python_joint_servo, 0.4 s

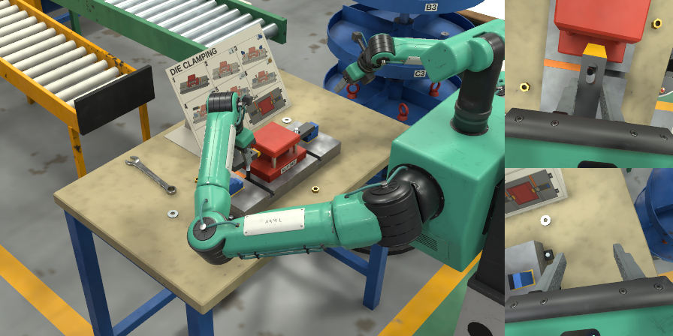R joints 70 67 -67 118 -124 78 57, 614 -361 155, 57 -6 -82, -12 -99 -1, 70. L joints 66 33 -55 96 -98 98 -34, 615 123 135, -2 -30 -95, -100 1 1, 32. Torso joints 656. Base. Camera -400 1186 1245, 53 -58 -62, -74 -67 -1
right.servo_j([1.213, 1.168, -1.164, 2.057, -2.161, 1.353, 0.999])
right.gripper.move(0.070)
left.servo_j([1.151, 0.571, -0.967, 1.669, -1.715, 1.705, -0.599])
left.gripper.move(0.032)
torso.move(0.656)
base.move(0.000, 0.000, 0.000)

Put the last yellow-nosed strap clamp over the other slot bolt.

left.servo_j([1.135, 0.578, -0.968, 1.676, -1.725, 1.684, -0.608])
left.gripper.move(0.001)
